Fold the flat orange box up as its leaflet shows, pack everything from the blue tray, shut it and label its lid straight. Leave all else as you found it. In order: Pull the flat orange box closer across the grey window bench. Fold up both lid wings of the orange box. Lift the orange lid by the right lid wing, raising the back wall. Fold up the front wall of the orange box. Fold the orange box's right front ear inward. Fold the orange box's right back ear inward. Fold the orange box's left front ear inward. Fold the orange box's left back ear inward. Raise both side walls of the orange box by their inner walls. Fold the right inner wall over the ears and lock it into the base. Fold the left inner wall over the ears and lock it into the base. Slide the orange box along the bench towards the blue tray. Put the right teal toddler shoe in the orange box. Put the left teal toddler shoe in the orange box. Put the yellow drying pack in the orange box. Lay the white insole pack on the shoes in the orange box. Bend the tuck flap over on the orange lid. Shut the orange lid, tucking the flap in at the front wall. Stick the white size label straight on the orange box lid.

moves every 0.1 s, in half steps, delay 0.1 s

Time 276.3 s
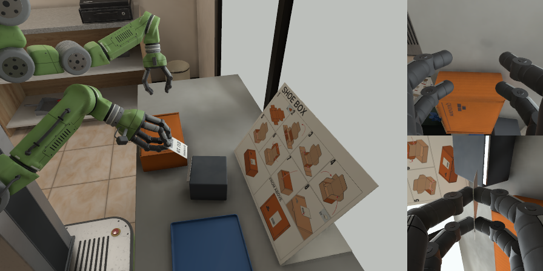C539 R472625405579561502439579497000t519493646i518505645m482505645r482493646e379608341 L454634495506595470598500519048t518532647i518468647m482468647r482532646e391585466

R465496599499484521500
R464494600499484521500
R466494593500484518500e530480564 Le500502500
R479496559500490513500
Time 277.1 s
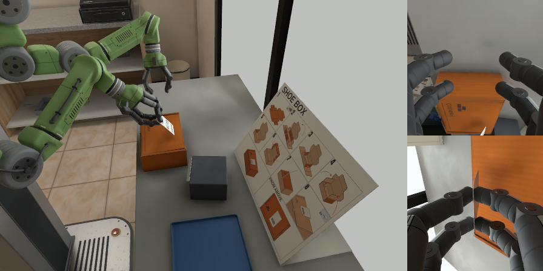C539 R462624432566574512427567486000t519493646i518505645m482505645r482493646e390604359 L454634496506595470598500519048t518532647i518468647m482468647r482532646e391585466

R500518497500500503500
R500532497498500507500
R497532497499500506500
R493524498
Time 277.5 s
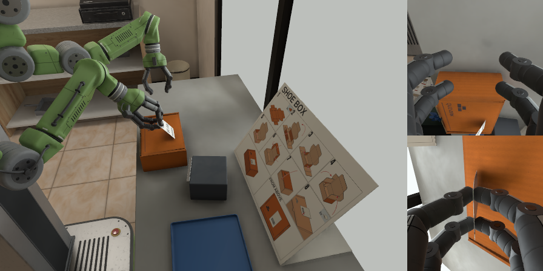C539 R462629432563577511425564486000t519493646i518505645m482505645r482493646e390605359 L454634496506595470598500519048t518532647i518468647m482468647r482532646e391585466

R488520495501500502500t500509495i500492496m500492496
R485520494500500503500
R483520496500500503500
R483520496500500503500
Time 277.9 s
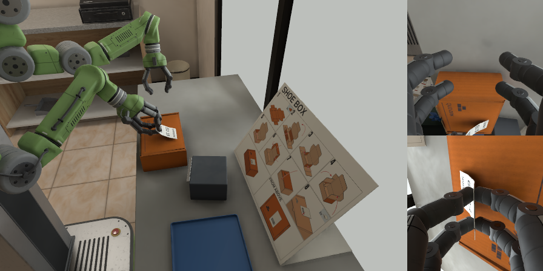C539 R460634431562577511424563486000t519494646i518505645m482505645r482493646e389606357 L454634495506595470598500519048t518532647i518468647m482468647r482532646e391585466

R483522496500500503500
R486520496498500504500t500506497i500493497m500494497r500508496
R492512496498500507500t500502499i500498499m500498499r500503499
R497504497499500511500t500499500i500501500m500501500r500499500
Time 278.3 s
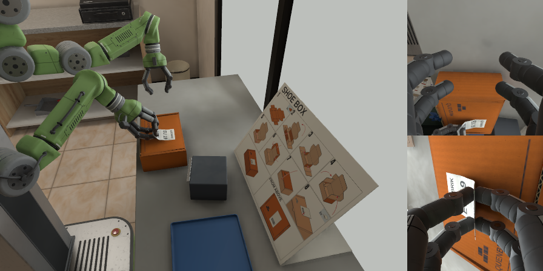C539 R457638431560579510422561485000t519494646i518506645m482505645r482493646e389607356 L454634495506595470598500519048t518532647i518468647m482468647r482532646e391585466

R502500499497500518500t500499500i500501500m500501500r500499500
R504500499496500524500m500499500
R507500499494500531500i500501500m500500499
R507500499494500536500t500498500i500502500m500502500r500498500
